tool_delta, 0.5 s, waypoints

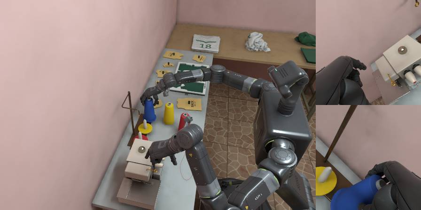R -58 978 1097, -10 100 2, -99 -10 4, 52, tips 13 17 124, 23 83 125, 4 85 126, -13 78 122, -28 80 109. L 6 782 539, 0 100 0, 97 0 -25, 72, tips 15 12 123, 15 -105 124, 6 -43 74, -10 -40 66, -21 -39 59. Base. Camera 1127, 0 67 74, 100 1 0

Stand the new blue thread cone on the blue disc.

R500500501500500500524t502486500i499509500m500510500r501512500l500511499 L500500500500500500501t500500500i500500500m500500500r500500499l500500500 B500499500
